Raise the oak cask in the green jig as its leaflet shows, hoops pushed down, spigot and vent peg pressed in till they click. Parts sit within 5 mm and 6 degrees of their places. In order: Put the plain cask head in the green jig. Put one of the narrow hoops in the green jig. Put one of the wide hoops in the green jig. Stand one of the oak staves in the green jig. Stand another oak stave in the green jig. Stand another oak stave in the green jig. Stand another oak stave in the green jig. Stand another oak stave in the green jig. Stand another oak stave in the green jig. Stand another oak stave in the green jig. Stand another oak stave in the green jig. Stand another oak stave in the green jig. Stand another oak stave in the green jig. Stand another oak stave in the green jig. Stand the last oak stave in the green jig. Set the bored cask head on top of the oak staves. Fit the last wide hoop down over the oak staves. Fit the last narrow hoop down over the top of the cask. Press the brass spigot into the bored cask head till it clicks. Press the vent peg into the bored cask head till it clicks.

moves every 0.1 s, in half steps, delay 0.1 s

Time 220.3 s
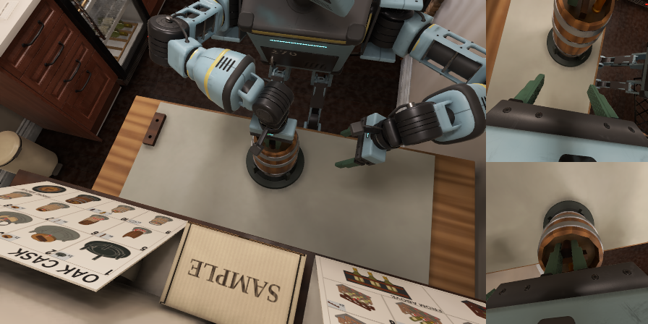C568 R502679331500600499404500529018e441622379 L549675325453587515528498596083e642648348

R500514500
hold
R500516500
R499500499500500500500
hold
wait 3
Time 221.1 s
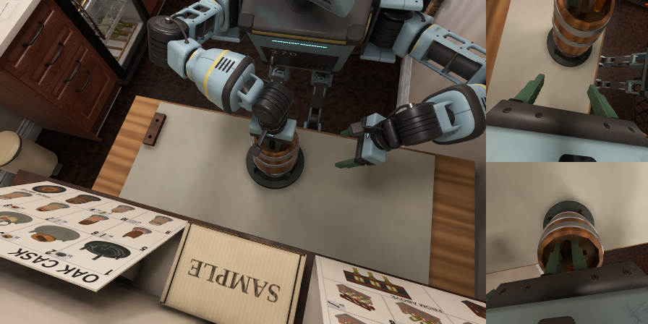C568 R502679331500600499404501529018e441622379 L549675325453587515528498596083e642648348

hold
R501500499500500500512
hold
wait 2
R500498500
R500478500
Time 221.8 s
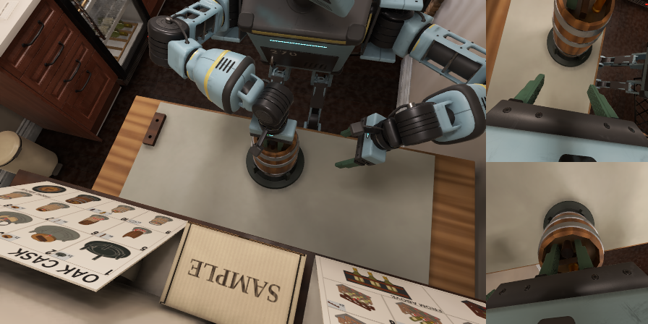C568 R502679331500600499404501529030e441622379 L549675325453587515528498596083e642648348

R499452501500500500530
R489428506
R472416512
R438434529
R407462543
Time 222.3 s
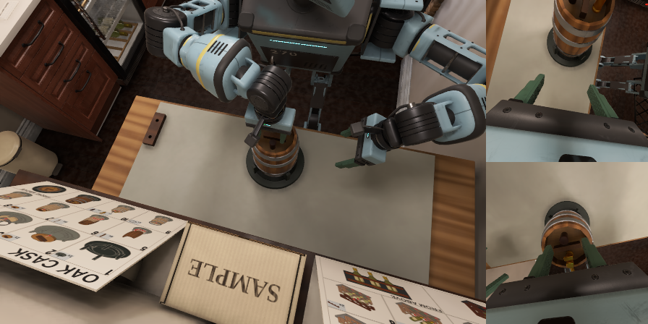C568 R498663333500600499404501529060e437615385 L549675325453587515528498596083e642648348

R394478548e414494562
R403482545
R428486533
R454490522
R479494510
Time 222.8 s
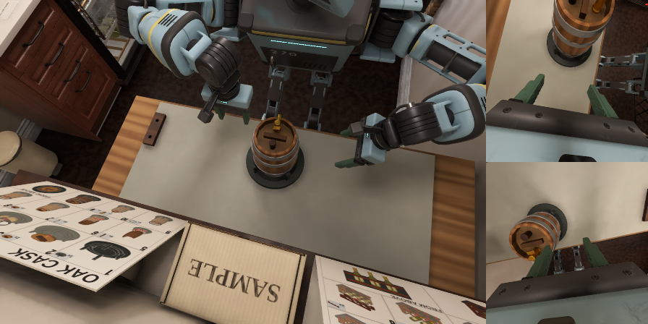C568 R474657344501600499404501529060e419616398 L549675325453587515528498596083e642648348

R493498504
hold
hold
hold
hold
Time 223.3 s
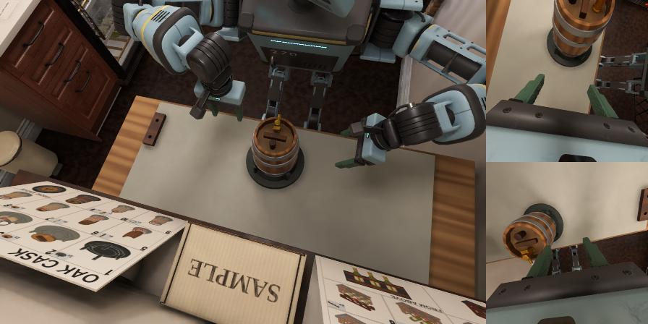C568 R472657345501600499404501529060e418616399 L549675325453587515528498596083e642648347

hold
hold
hold
hold
hold
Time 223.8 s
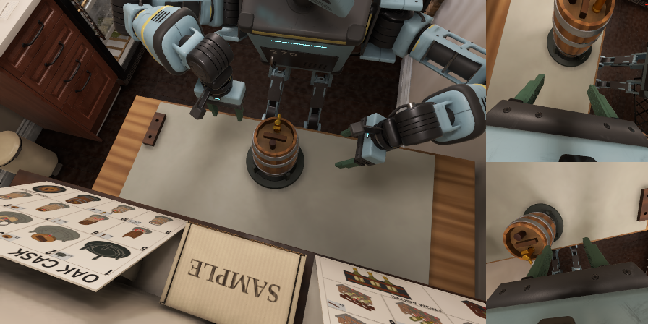C568 R473657345500600499404501529060e418616399 L549675325453587515528498596083e642648347

done
